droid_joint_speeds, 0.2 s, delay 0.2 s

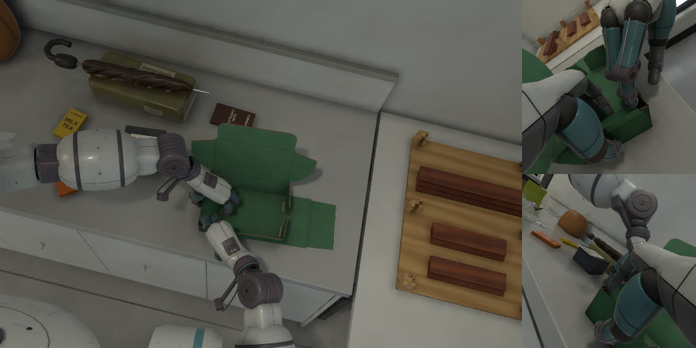R joints -19 20 4 128 58 -38 -41, 445 -181 74, 45 30 -84, 70 46 54, 40, tips 21 13 152, 22 93 153, 9 54 93. L joints 70 20 -90 92 78 -51 -27, 533 -173 46, 0 5 -100, 9 99 5, 48, tips 21 -24 153, 30 -94 154, 6 -92 155. Torso joints 561. Base. Camera 31 -229 1342, 43 -5 -90, 7 -99 9

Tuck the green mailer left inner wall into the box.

[-0.01, 0.00, -0.01, -0.01, -0.01, 0.01, 0.00, 0.62, -0.006, -0.001, 0.002, -0.002, 0.037, -0.001, 0.000, 0.000, 0.000, -0.04, 0.01, -0.01, -0.04, 0.02, 0.03, -0.06, 0.76, 0.004, -0.005, -0.001, 0.000, 0.005, -0.001, 0.000, 0.008, -0.001, 0.005, 0.000, 0.000, 0.00]
